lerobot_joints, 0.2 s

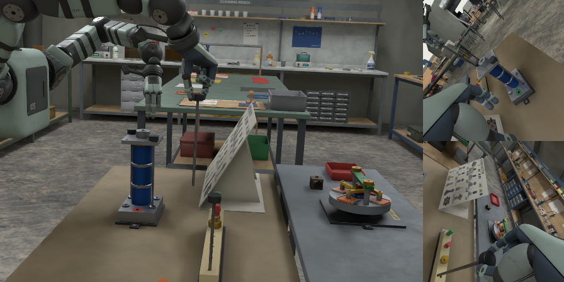R joints 144 33 24 64 19 -60 -75, 595 -296 372, 1 1 -100, 66 75 1, 11, tips 13 23 104, 12 56 105, 6 38 53, -8 36 47. L joints 145 57 46 121 39 -32 -89, 413 172 251, 0 0 -100, -26 97 0, 52, tips 12 -7 105, 20 -71 105, 5 -71 105, -9 -34 55. Torso joints 709. Base. Camera 677 -1355 502, -4 98 -21, 100 5 4
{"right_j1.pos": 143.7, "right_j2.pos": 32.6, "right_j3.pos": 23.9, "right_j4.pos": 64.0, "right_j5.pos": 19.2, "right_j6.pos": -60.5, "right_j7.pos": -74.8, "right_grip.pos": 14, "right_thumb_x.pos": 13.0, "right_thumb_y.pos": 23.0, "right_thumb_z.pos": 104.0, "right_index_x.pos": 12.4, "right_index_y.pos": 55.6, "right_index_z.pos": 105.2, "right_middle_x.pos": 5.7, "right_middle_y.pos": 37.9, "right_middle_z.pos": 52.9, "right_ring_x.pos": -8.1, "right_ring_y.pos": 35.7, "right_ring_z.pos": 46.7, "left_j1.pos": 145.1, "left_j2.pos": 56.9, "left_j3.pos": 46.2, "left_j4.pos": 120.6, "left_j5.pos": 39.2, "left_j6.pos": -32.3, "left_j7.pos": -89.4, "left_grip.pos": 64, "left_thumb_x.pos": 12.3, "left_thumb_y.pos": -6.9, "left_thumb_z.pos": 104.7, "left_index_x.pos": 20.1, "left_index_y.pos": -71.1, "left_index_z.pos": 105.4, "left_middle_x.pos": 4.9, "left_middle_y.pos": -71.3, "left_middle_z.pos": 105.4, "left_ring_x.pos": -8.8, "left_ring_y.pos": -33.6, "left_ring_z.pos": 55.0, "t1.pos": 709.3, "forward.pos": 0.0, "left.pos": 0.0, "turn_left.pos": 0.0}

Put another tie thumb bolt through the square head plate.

{"right_j1.pos": 145.8, "right_j2.pos": 31.4, "right_j3.pos": 26.0, "right_j4.pos": 67.4, "right_j5.pos": 17.2, "right_j6.pos": -63.5, "right_j7.pos": -76.1, "right_grip.pos": 0, "right_thumb_x.pos": 14.0, "right_thumb_y.pos": 36.4, "right_thumb_z.pos": 100.0, "right_index_x.pos": 14.6, "right_index_y.pos": 41.0, "right_index_z.pos": 101.0, "right_middle_x.pos": 5.7, "right_middle_y.pos": 37.9, "right_middle_z.pos": 52.9, "right_ring_x.pos": -8.1, "right_ring_y.pos": 35.3, "right_ring_z.pos": 46.9, "left_j1.pos": 145.1, "left_j2.pos": 56.9, "left_j3.pos": 46.2, "left_j4.pos": 120.6, "left_j5.pos": 39.2, "left_j6.pos": -32.3, "left_j7.pos": -89.4, "left_grip.pos": 65, "left_thumb_x.pos": 12.5, "left_thumb_y.pos": -6.5, "left_thumb_z.pos": 104.7, "left_index_x.pos": 20.0, "left_index_y.pos": -71.6, "left_index_z.pos": 105.4, "left_middle_x.pos": 4.9, "left_middle_y.pos": -72.1, "left_middle_z.pos": 105.4, "left_ring_x.pos": -8.8, "left_ring_y.pos": -33.6, "left_ring_z.pos": 55.0, "t1.pos": 709.3, "forward.pos": 0.0, "left.pos": -0.1, "turn_left.pos": 0.0}
